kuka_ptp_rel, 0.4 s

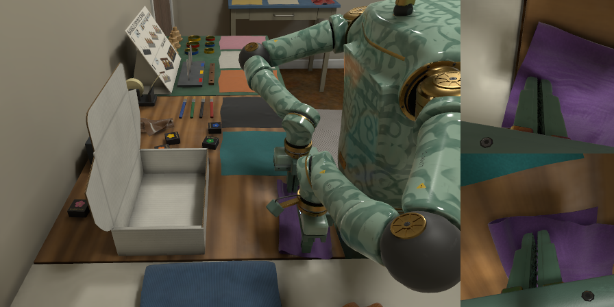R joints 87 3 -107 115 99 -96 56, 293 36 14, 1 0 -100, -100 2 -1, 4. L joints 87 64 -113 142 84 -89 108, 293 241 14, -1 0 -100, -4 -100 0, 3. Torso joints 266. Base. Camera 470 786 648, -1 -82 -57, -100 1 0

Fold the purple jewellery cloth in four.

R: GRIP(6.9)
L: PTP_REL {A1 -0.08, A2 0.86, A3 0.04, A4 0.08, A5 -0.16, A6 0.42, A7 -0.98}
L: GRIP(6.6)
